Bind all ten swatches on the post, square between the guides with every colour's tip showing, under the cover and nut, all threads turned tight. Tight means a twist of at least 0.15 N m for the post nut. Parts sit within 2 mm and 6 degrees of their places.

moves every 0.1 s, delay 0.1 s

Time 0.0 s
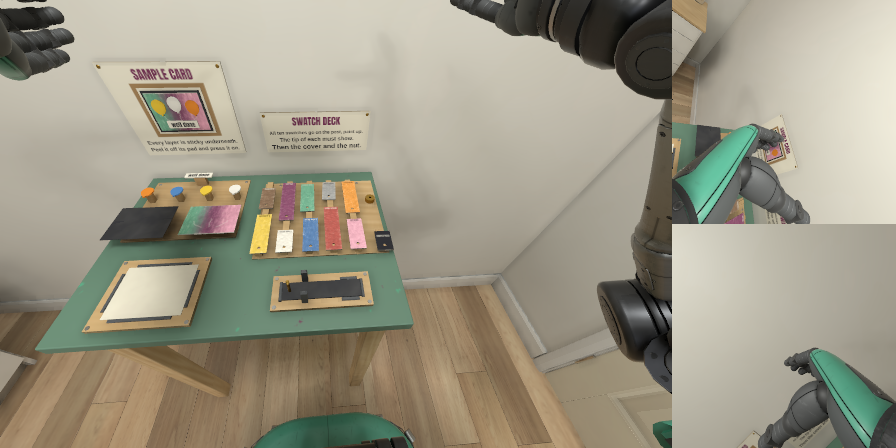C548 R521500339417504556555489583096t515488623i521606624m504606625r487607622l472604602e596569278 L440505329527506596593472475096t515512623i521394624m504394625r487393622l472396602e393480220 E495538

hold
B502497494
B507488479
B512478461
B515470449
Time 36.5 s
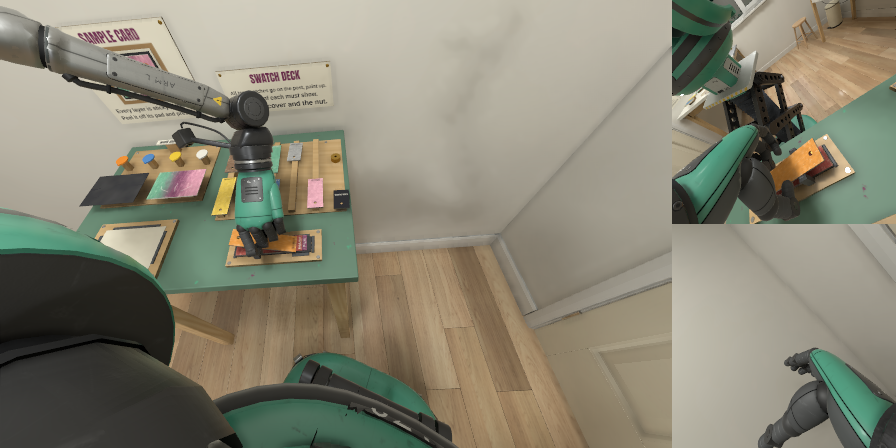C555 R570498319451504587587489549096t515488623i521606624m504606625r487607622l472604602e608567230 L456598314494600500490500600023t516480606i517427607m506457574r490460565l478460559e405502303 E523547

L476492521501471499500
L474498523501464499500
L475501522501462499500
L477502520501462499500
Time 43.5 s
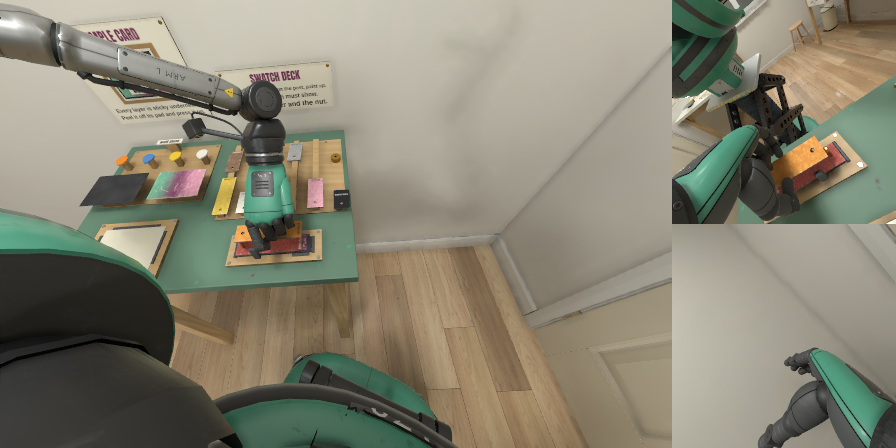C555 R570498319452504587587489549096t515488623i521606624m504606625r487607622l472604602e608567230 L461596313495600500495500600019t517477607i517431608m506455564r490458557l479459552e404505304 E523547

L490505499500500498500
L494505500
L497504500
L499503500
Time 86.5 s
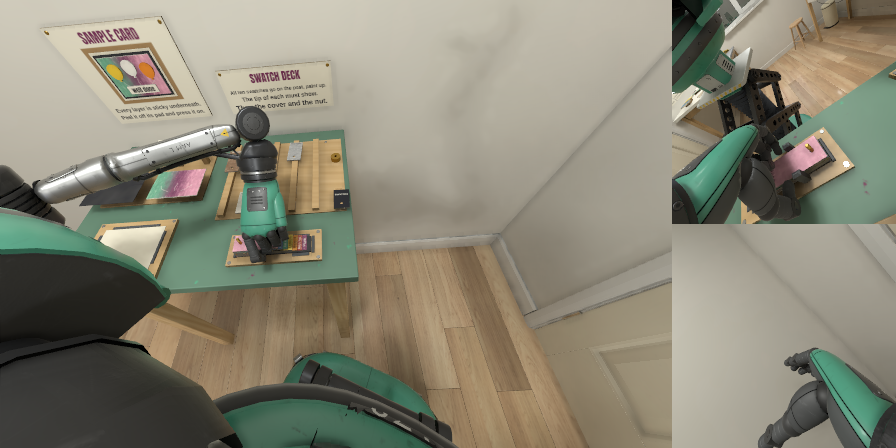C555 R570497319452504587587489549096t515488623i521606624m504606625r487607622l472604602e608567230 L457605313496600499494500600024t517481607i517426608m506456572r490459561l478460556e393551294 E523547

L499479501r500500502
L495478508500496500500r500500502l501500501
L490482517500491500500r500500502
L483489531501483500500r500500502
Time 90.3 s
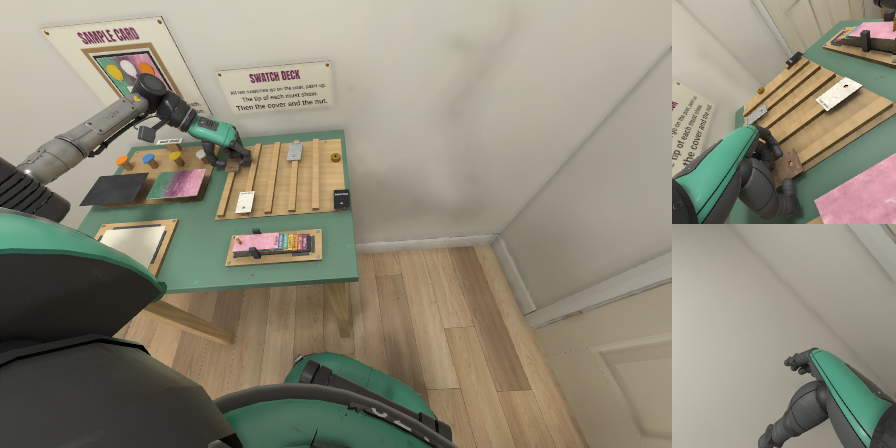C555 R570497319452504587587489549096t515488623i521606624m504606625r487607622l472604602e608567230 L423609376500600500400500495019t517477606i517431608m506456573r490460565l479461559e394550297 E523547

L500485499m500500497r500500497l501500498
L501476497500501500500m500500497l500500498
L505471489500507500500m500500497r500500497l500500498
L509472478500515500500
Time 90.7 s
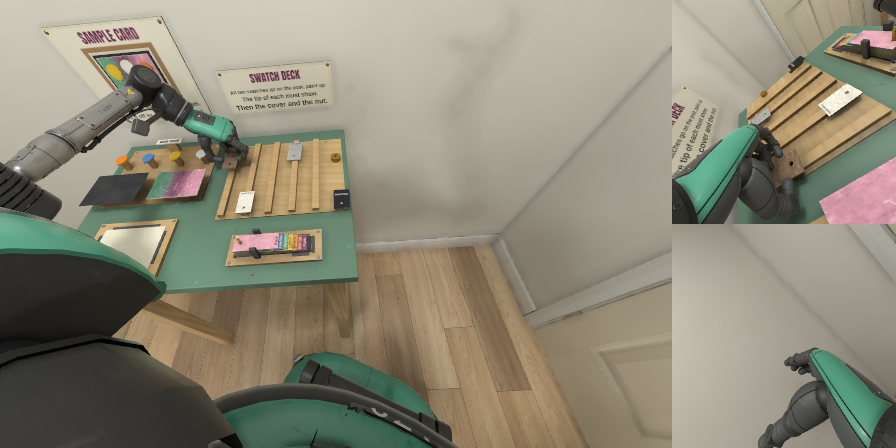C555 R570497319452504587587489549096t515488623i521606624m504606625r487607622l472604602e608567230 L423604375500600500400500495018t517477607i517431608m506456569r490460561l479460555e393548296 E523547

L516480465499524501500m500500497r500499498l500499498
L520490456499530501500
L522497452499535501500
L521500452498537501500m500499499r500499499l500499499
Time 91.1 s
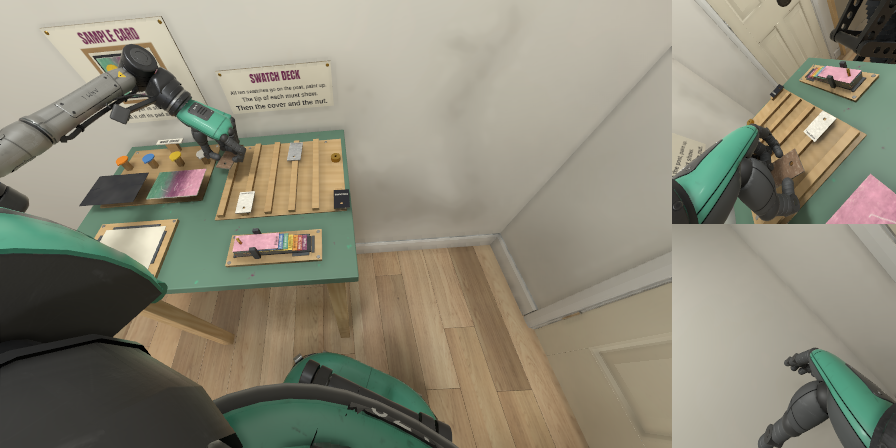C555 R570497319452504587587489549096t515488623i521606624m504606625r487607622l472604602e608567230 L429596363499600500403499525018t517477607i517431608m506456566r490460559l478460553e389543292 E523547

L521501454498538501500
L521502455498537501500
L521501455498537500500r500499499
L521501454498537500500
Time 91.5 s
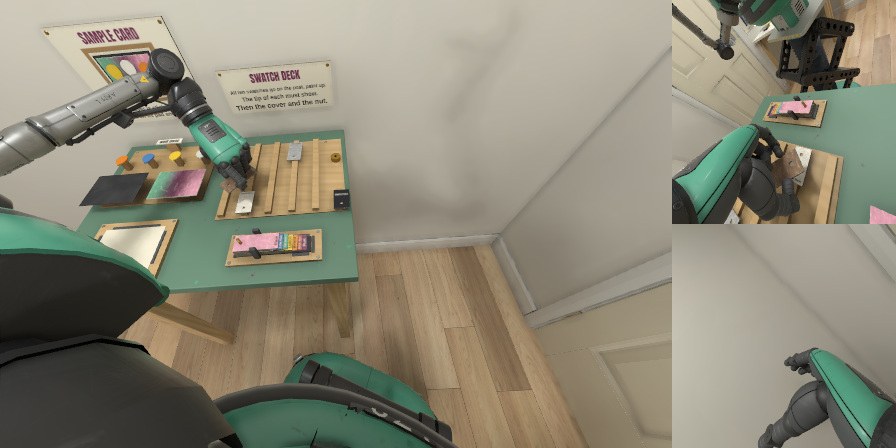C555 R570497319452504587587489549096t515488623i521606624m504606625r487607622l472604602e608567230 L439596342497600500433498574019t517477607i517431608m506455565r490459558l478459552e387542291 E523547

L522501452498537501500
L523502452499535501500
L521501455499529501500
L518501462499522500500
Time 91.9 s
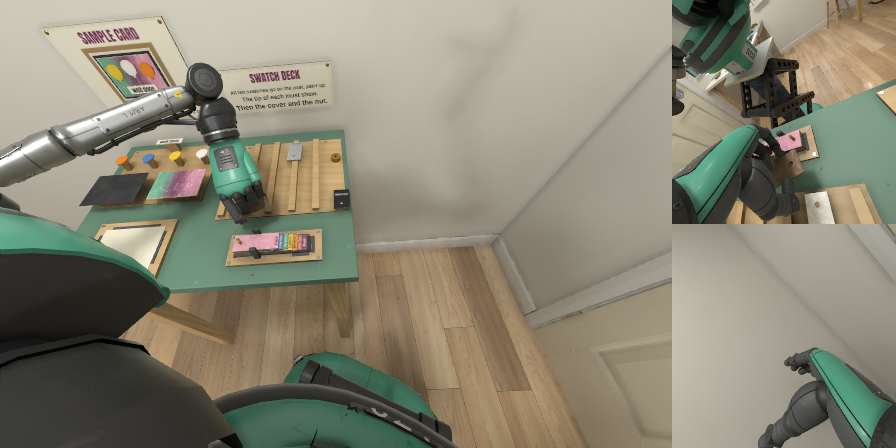C555 R570497319452504587587489549096t515488623i521606624m504606625r487607622l472604602e608567230 L446596325496600500471499596019t517477607i517431608m506455565r490458557l478459552e388543291 E523547

L513500472499514500500
L508500482499508500500
L504500491
L501500497499501500500
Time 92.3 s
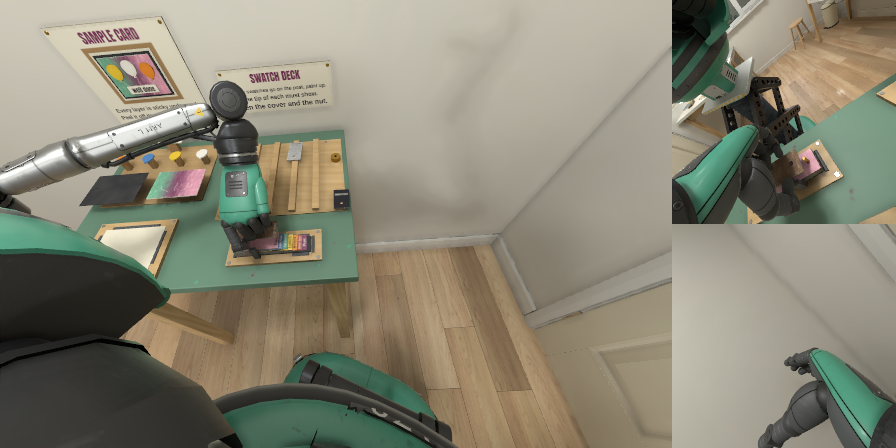C555 R570497319452504587587489549096t515488623i521606624m504606625r487607622l472604602e608567230 L452596313496600501494499600019t517477607i517431608m506455565r490458557l478459552e389545292 E523547

L500500500
hold
L499500500
L496501500500499500500
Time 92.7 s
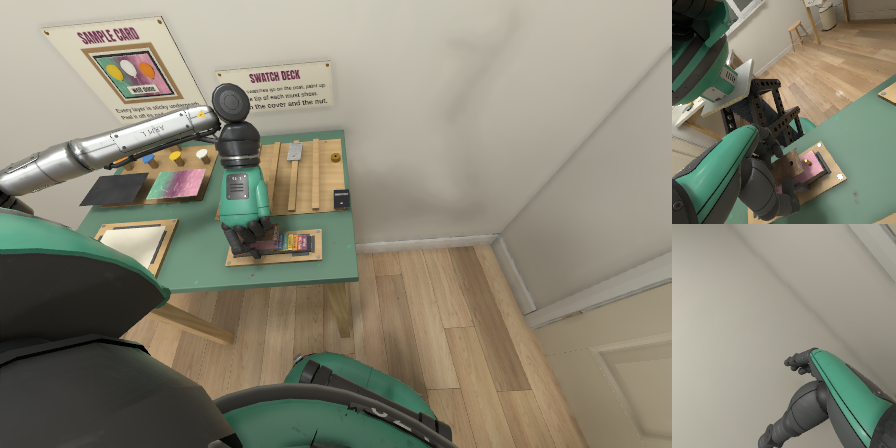C555 R570497319452504587587489549096t515488623i521606624m504606625r487607622l472604602e608567230 L452596312496600500495500600019t517477607i517431608m506455565r490458557l478459552e389545292 E523547

L492503500
L489505500500498500500
L490506499
L493505499
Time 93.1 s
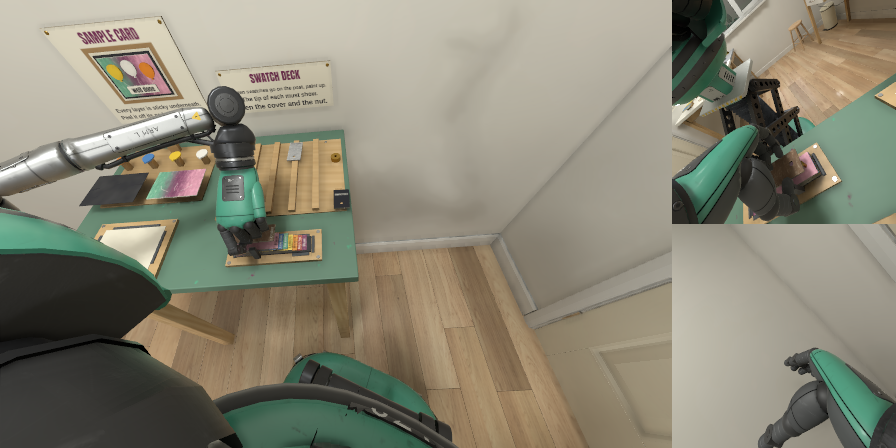C555 R570497319452504587587489549096t515488623i521606624m504606625r487607622l472604602e608567230 L450598312496600500493500600019t517477607i517431608m506455565r490458557l478459552e387543291 E523547

L497504500
L499503500
L500503500
L500503500
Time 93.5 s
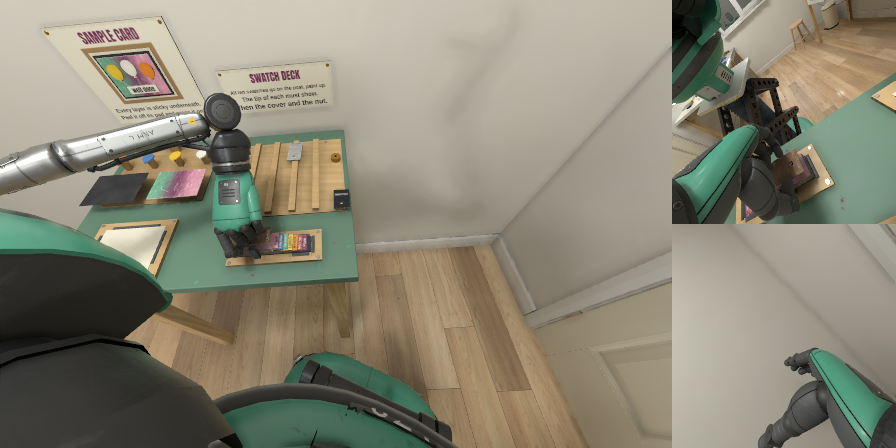C555 R570497319452504587587489549096t515488623i521606624m504606625r487607622l472604602e608567230 L448600312496600500493500600019t517477607i517431608m506455565r490458557l478459552e386542290 E523547

L500503500
hold
hold
hold
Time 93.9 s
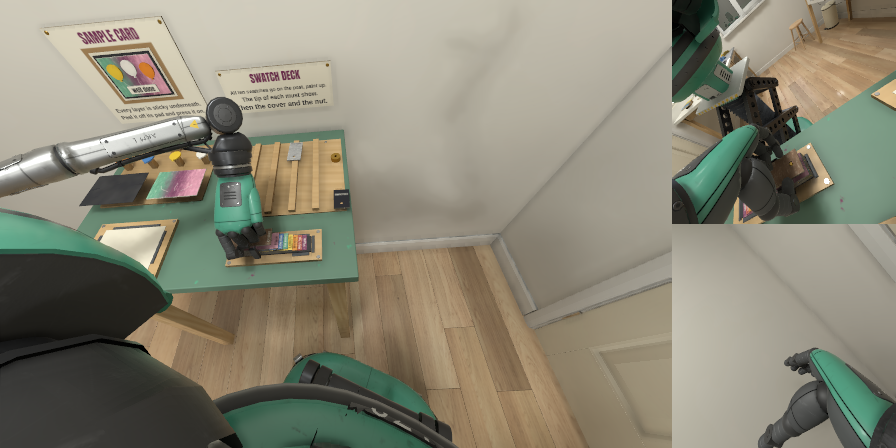C555 R570497319452504587587489549096t515488623i521606624m504606625r487607622l472604602e608567230 L448601312495600500493500600019t517477607i517431608m506455565r490458557l478459552e387542290 E523547

L500504500
L500507500
L500508500
L500507500t500497499i500504498
Lt500499500i500501500
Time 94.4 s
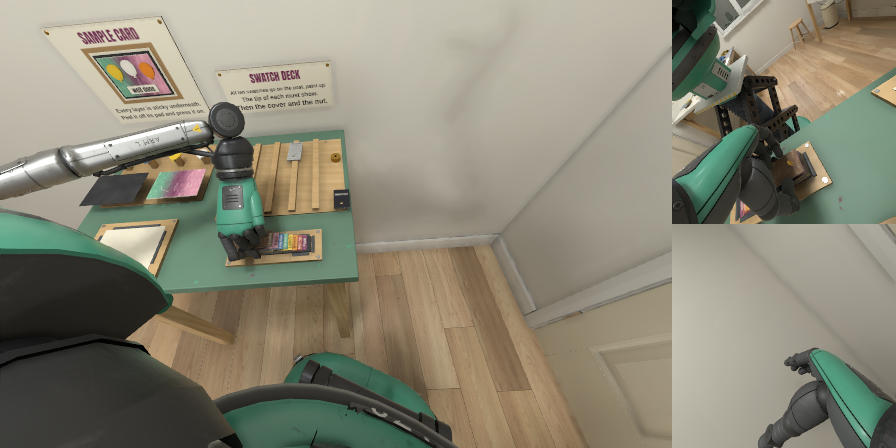C555 R570497319452504587587489549096t515488623i521606624m504606625r487607622l472604602e608567230 L448603312496600500493500600019t517477607i517431608m506455565r490458557l478459552e387543290 E523547

Lt500501500i500499500
Lt500502500i500498500
Lt500503500i500497500
Lt499503500i499495500m500501504r500500502l501502502
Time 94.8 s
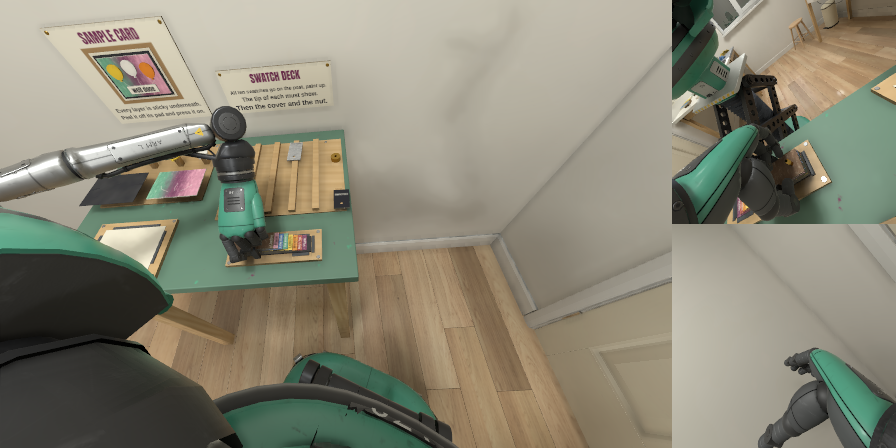C555 R570497319452504587587489549096t515488623i521606624m504606625r487607622l472604602e608567230 L448604312496600500493500600020t517478607i517430608m506455565r490458557l478459552e387543290 E523547

Li499497499m500500506r500503504l500501504
Lm500501507r500501506
Lm500500505l500500503
L500498500m500500503r500499503
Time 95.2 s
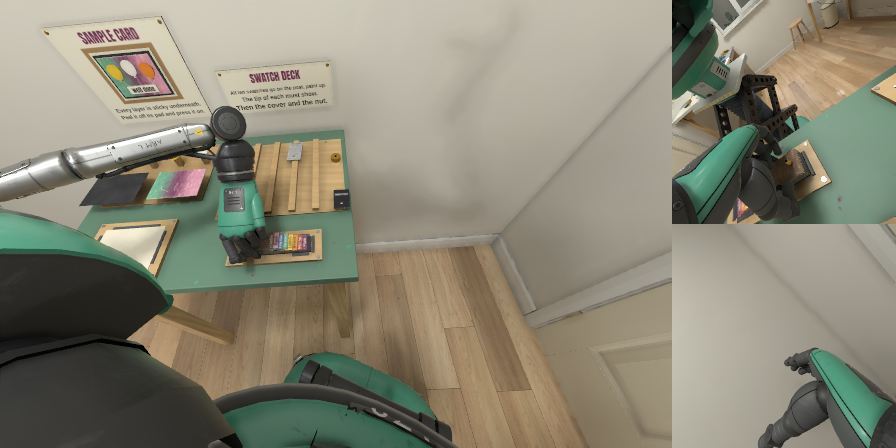C555 R570497319452504587587489549096t515488623i521606624m504606625r487607622l472604602e608567230 L448604312496600500493500600024t516481607i516426608m506456571r490460562l478460556e387543290 E523547

L500494500m500500502r500500502l500500502
L500485501r500500502l500500502
L501479503500499500500
L504479515500494499500r500500501
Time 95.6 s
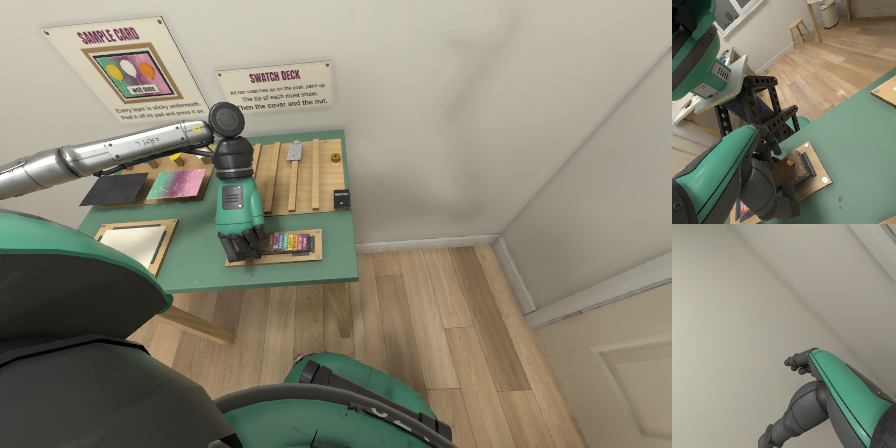C555 R570497319452504587587489549096t515488623i521606624m504606625r487607622l472604602e608567230 L448601312495600500493500600024t516481607i516426607m506456574r490459565l478460558e387543290 E523547

L506484529500488499500l501501501e508505510
L510491544501479499500
L512497554501471500500
L513501557501465499500
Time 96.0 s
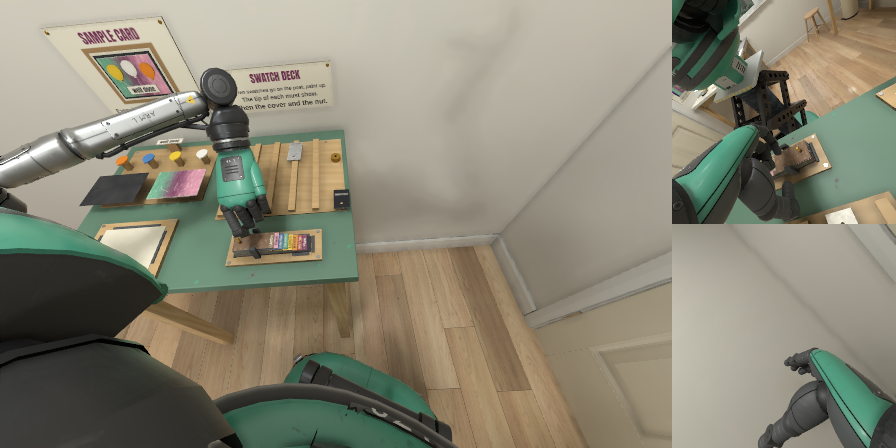C555 R570497319452504587587489549096t515488623i521606624m504606625r487607622l472604602e608567230 L451595326497600499472500596024t516481607i516426607m506456574r490459566l479461559e392546295 E523547

L512501555501463499500
L511501553502462499500
L511501552502462499500
L512501553502462499500
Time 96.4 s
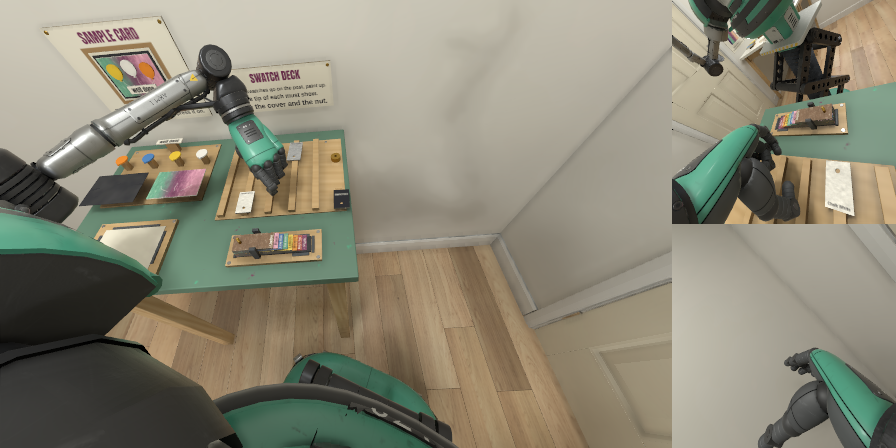C555 R570497319452504587587489549096t515488623i521606624m504606625r487607622l472604602e608567230 L455595345498600498433500574024t516481607i516426607m506456574r490459566l479461559e397550299 E523547

L512502555502462499500
L513503557502463499500
L512506556502466499500
L511512549502473500500
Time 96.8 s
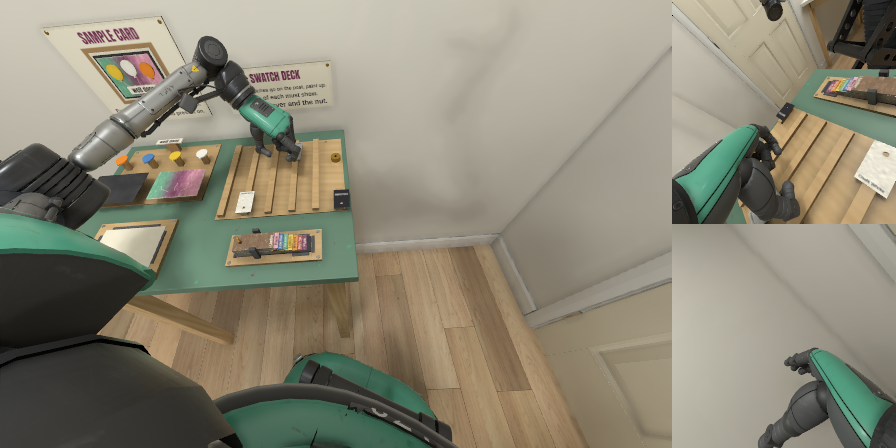C555 R570497319452504587587489549096t515488623i521606624m504606625r487607622l472604602e608567230 L460596367499600498405500530024t516481607i516426607m506456574r490459566l479461559e404553304 E523547

L509519539502480500500
L505520523502489500500
L502517510
L500510502
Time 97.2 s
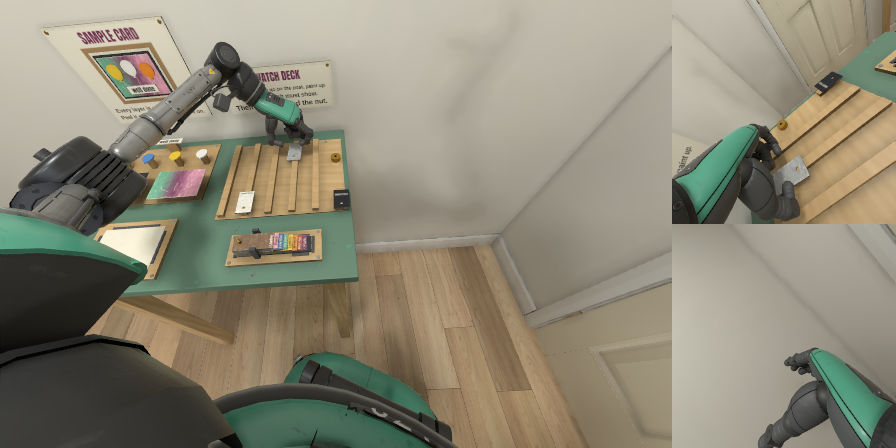C555 R570498319452504587587489549096t515488623i521606624m504606625r487607622l472604602e608567230 L463603383500600499400500501024t516481607i516426607m506456574r490459566l479461559e413555309 E523547

hold
hold
hold
L500504499
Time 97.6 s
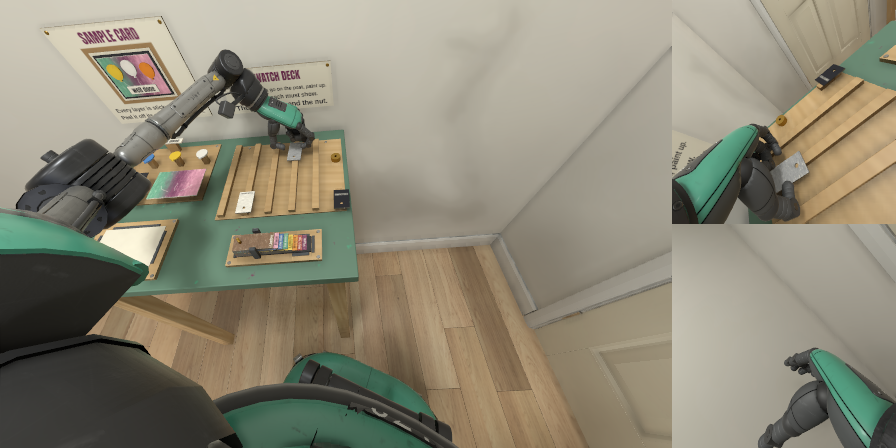C555 R570497319452504587587489549096t515488623i521606624m504606625r487607622l472604602e608567230 L464605384500600500400500501024t516481607i516426607m506456574r490459566l479461559e413556309 E523547

L500508499
L500510499
L501509499
L501506500
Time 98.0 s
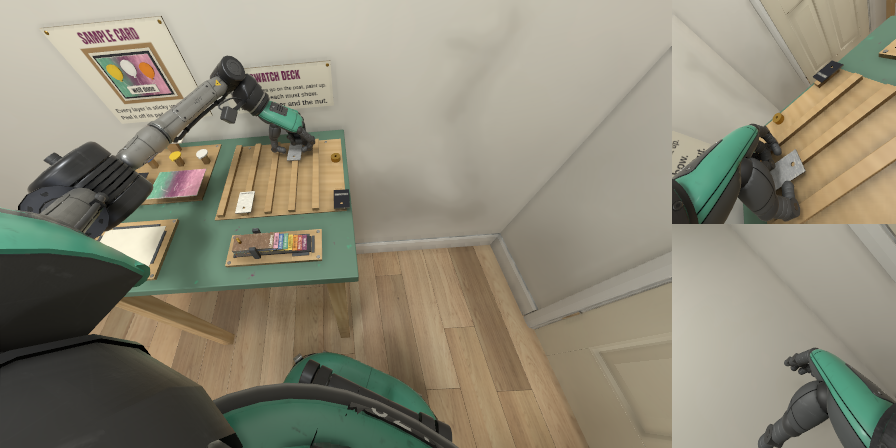C555 R570497319452504587587489549096t515488623i521606624m504606625r487607622l472604602e608567230 L464608383500600500400500501024t516481607i516426607m506456574r490459566l479461559e413557309 E523547

L500503500t501498499i501503500
Lt501495499i501505500
hold
L500500500i500505500
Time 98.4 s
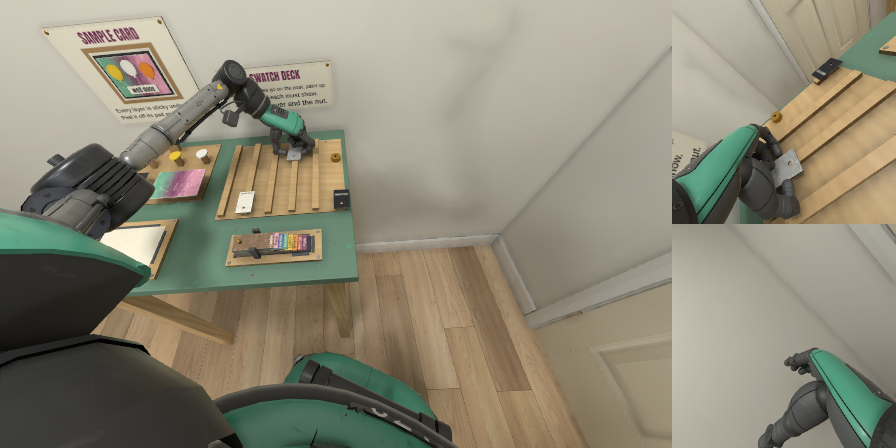C555 R570497319452504587587489549096t515488623i521606624m504606625r487607622l472604602e608567230 L464610383500600500400500501020t517478606i517430607m506456574r490459566l479461559e413557309 E523547

Lt500501500i499500500
Lt500499499i500502499m500500499l500500499
Lt500497499i501503498m500500497r500500497l500500497
L500498500l501500497
L500494499i501504499m500500497r500500497
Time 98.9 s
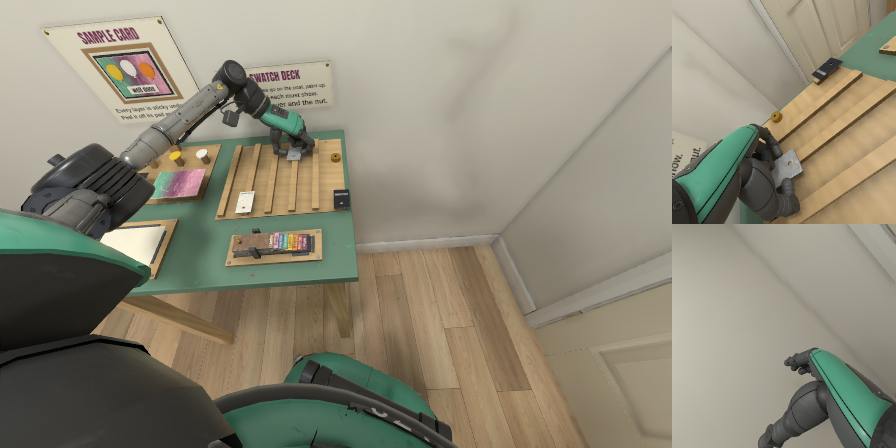C555 R570497319452504587587489549096t515488623i521606624m504606625r487607622l472604602e608567230 L464610383500600500400500501019t517477606i517430607m506456572r490459564l479461558e414557309 E523547

L500485499m500500497r500500497l501499498
L499476497500501500500m500500497l500500498
L498470489500507500500m500500497r500500497l500500498
L496471478499514500500m500500497r500500497l500500498
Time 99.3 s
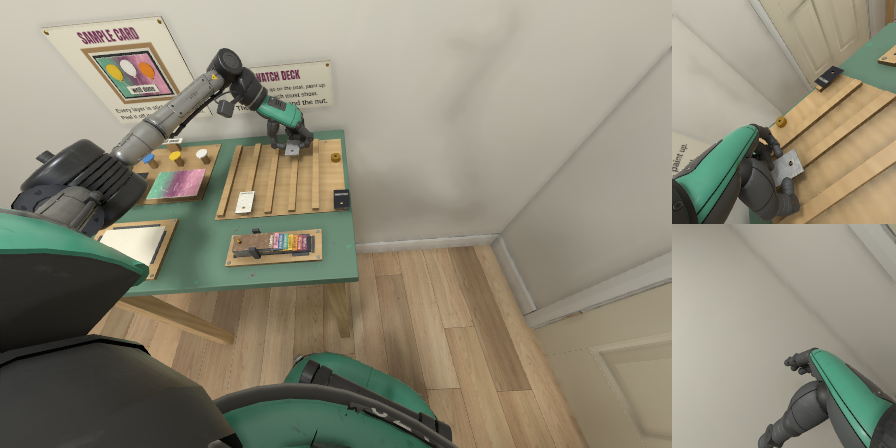C555 R570497319452504587587489549096t515488623i521606624m504606625r487607622l472604602e608567230 L464603383500600500400500502018t517477606i517430607m506456568r490460561l479460555e412555309 E523547

L494479464499522500500
L492489452499528501500m500499498r499499498l500499499
L491497445499533501500
L491500445499536501500
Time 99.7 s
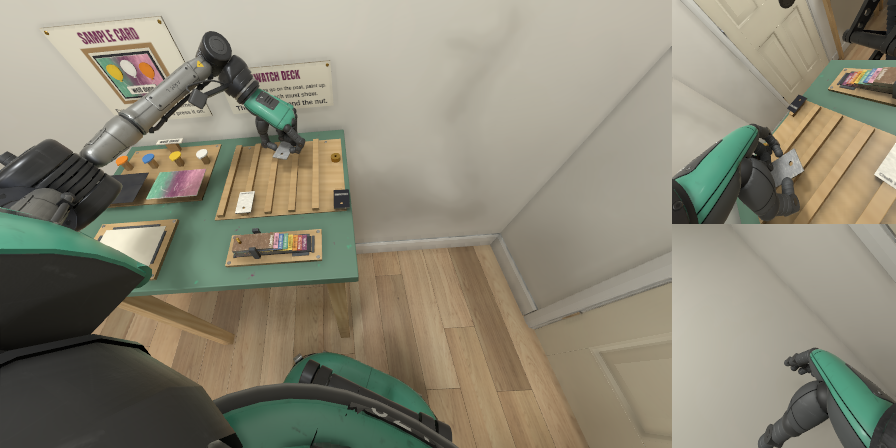C555 R570497319451504587587489549096t515488623i521606624m504606625r487607622l472604602e608567230 L461595367499600500406499534019t517477606i517430607m506456566r490459558l479460553e406553306 E523547

L491501446498537501500m500500499r500498499l500499499
L491502447498538501500
L491502447498538501500
L492502446498537501500
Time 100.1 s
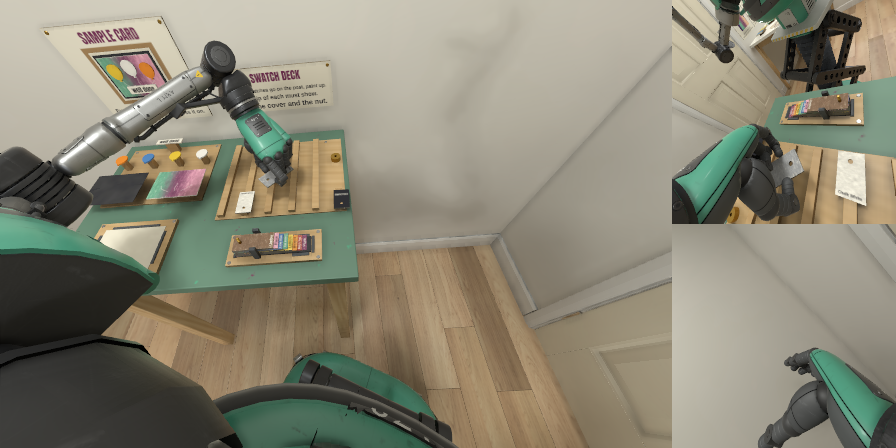C555 R570497319451504587587489549096t515488623i521606624m504606625r487607622l472604602e608567230 L458596346498600500435498576019t517477606i518430607m506455564r490457557l478459552e399551301 E523547

L491502445498536501500
L491502445498534501500
L492501449498528501500
L493501456498521501500
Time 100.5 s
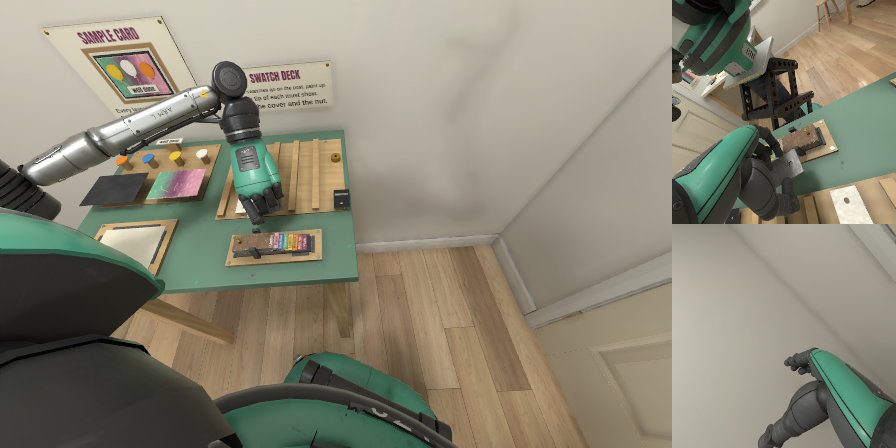C555 R570497319451504587587489549096t515488623i521606624m504606625r487607622l472604602e608567230 L454596324497600501478499597019t517477606i517430607m506456564r490457557l478459552e393548296 E523547

L495501469499513500500
L497501480499507500500
L498500490499503500500
hold
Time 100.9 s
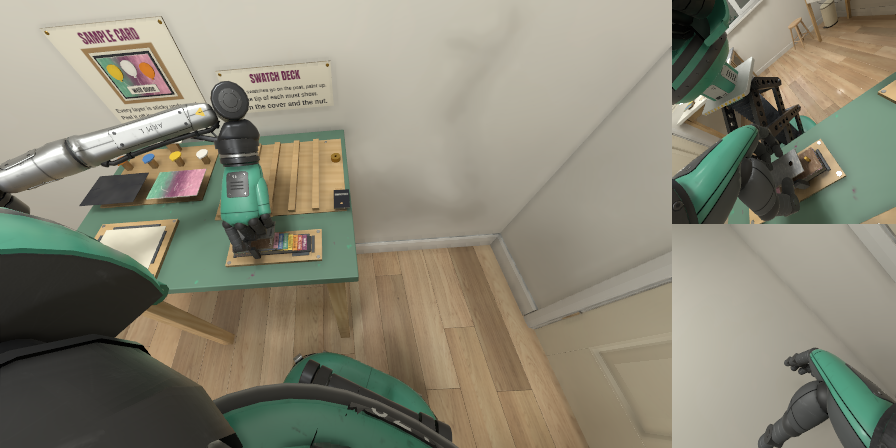C555 R570497319452504587587489549096t515488623i521606624m504606625r487607622l472604602e608567230 L452596313497600500494499600019t517477606i517430607m506456564r490457557l478459552e389544292 E523547

hold
hold
L496502500
L491503500500499500500
L489505499500498500500
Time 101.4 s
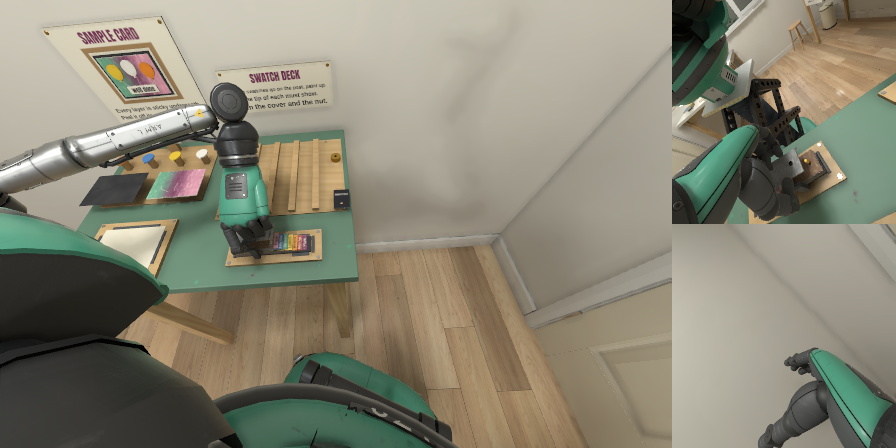C555 R570497319452504587587489549096t515488623i521606624m504606625r487607622l472604602e608567230 L451597312497600500495500600019t517477606i517430607m506456564r490457557l478459552e388543291 E523547

L490506499
L493505499500499500500
L496504500
L499504500
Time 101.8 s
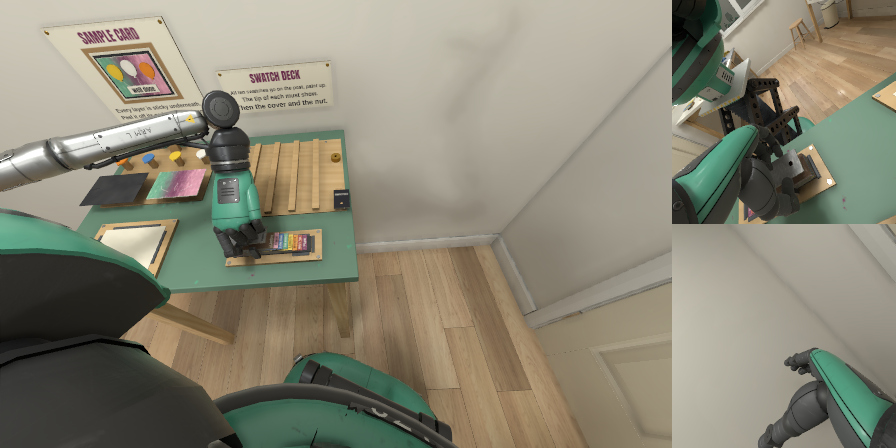C555 R570497319452504587587489549096t515488623i521606624m504606625r487607622l472604602e608567230 L448599312497600500493500600019t517477606i517430607m506456564r490457557l478459552e386541289 E523547

L500504500
L501503500
L500503500
hold
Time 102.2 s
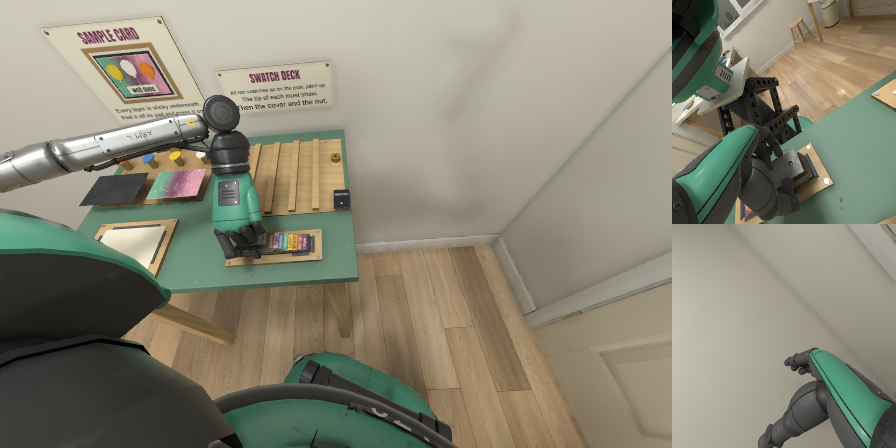C555 R570497319452504587587489549096t515488623i521606624m504606625r487607622l472604602e608567230 L448600312497600500493500600019t517477606i517430607m506456564r490457557l478459552e386541289 E523547

hold
hold
L501502499
L501505499
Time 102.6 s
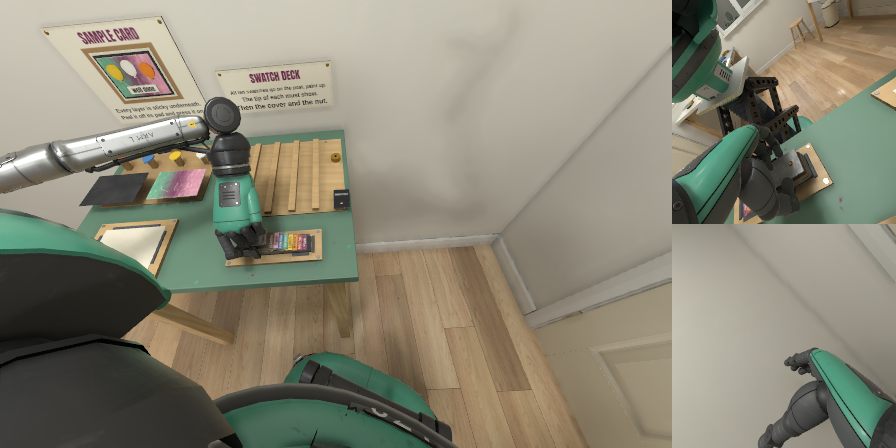C555 R570497319452504587587489549096t515488623i521606624m504606625r487607622l472604602e608567230 L448601312497600500493500600019t517477606i517430607m506456564r490457557l478459552e386541289 E523547

L500507500
L500506500i500503500
L500504500t500499500i500501500
Lt500501500i500499500
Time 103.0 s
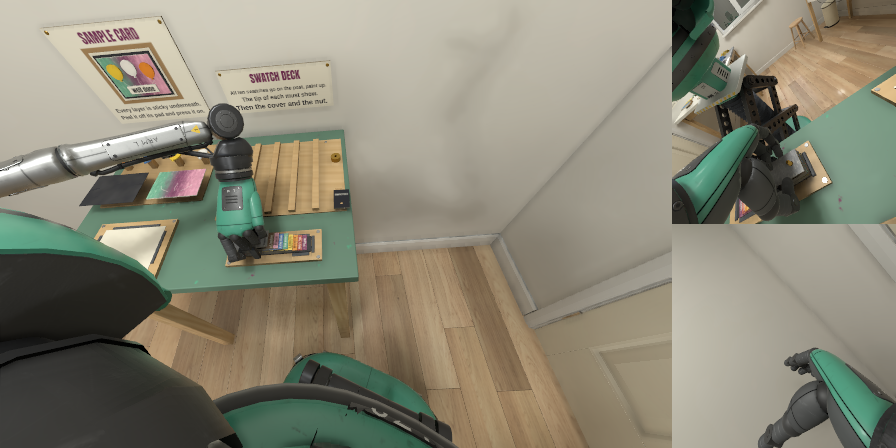C555 R570497319452504587587489549096t515488623i521606624m504606625r487607622l472604602e608567230 L448603312496600500493500600019t517477607i517430608m506456564r490457557l478459552e386542289 E523547

Lt500502500i500498500
Lt500503500i500497500
Li499497500m500501504r500502503l500502502
Lm500500506r500501504l501502503
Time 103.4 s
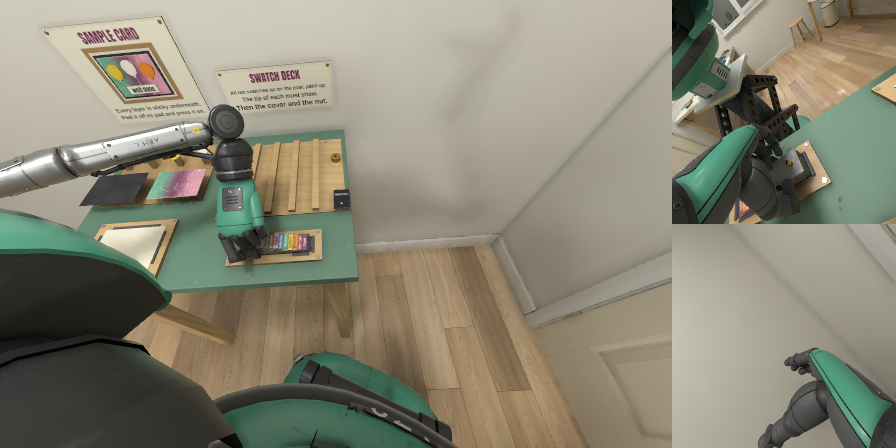C555 R570497319452504587587489549096t515488623i521606624m504606625r487607622l472604602e608567230 L448603312497600500493500600023t517479607i517428608m506456565r490458558l478459552e386542290 E523547

Lt499501500m500500506r500500504l501502503
L500499500i500499500m500500506r500500504l501500505
L500497500r500500503l500500504
L500494500
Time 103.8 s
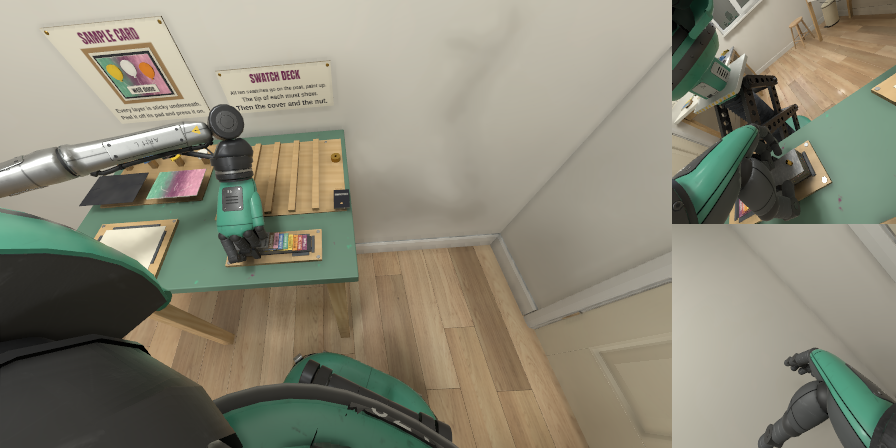C555 R570497319452504587587489549096t515488623i521606624m504606625r487607622l472604602e608567230 L448603312497600500493500600024t516480607i517426608m506456572r490458563l479461557e386542290 E523547

L500487500m500500501r500500502l500500502
L499482502500498500500
L497482509500491500500r500501501
L495487516500482499500r500501501
